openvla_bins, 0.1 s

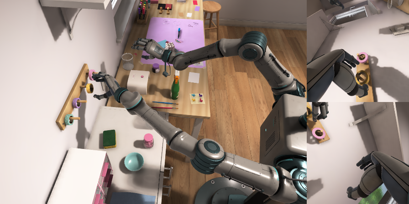R -74 -259 1107, -74 -11 67, -55 -48 -68, 66, tips 15 7 122, 21 88 123, 4 88 123, -12 89 120, -28 89 104. L -252 -64 961, -93 14 33, 2 95 -32, 63, tips 15 -9 122, 21 -87 123, 4 -87 123, -12 -88 120, -28 -89 104. Camera 1027, 0 -64 -77

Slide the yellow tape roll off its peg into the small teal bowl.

128 128 128 128 128 128 182 128 128 128 128 128 128 128 128 128 128 128 128 128 128 128 124 127 128 130 123 132 166 128 125 128 128 128 128 128 129 128 128 129 128 128 129 128
